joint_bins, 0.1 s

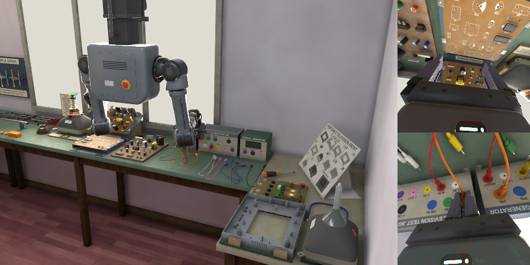R joints -2 10 -18 101 8 -67 14, 513 -191 110, 53 -1 -85, 3 100 0, 12. L joints -5 -10 33 124 53 -100 -87, 335 439 184, 39 -1 -92, 2 100 0, 94. Torso joints 529. Base. Camera -1499 -1006 887, 87 36 -33, 38 -92 0

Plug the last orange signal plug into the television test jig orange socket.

129 127 130 127 126 130 128 1 128 128 128 128 128 128 128 255 128 128 128 128
